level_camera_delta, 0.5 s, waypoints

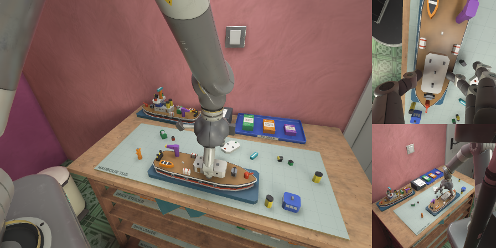R 56 429 442, -1 100 1, 21 -1 98, 56, tips 0 -41 175, 30 99 174, 0 39 178, -30 106 171. Base. Camera 505, -3 53 85, 100 5 0

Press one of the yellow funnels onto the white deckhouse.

R504484498500502500480t500510501i500526483m500490500r500519486 B500500500
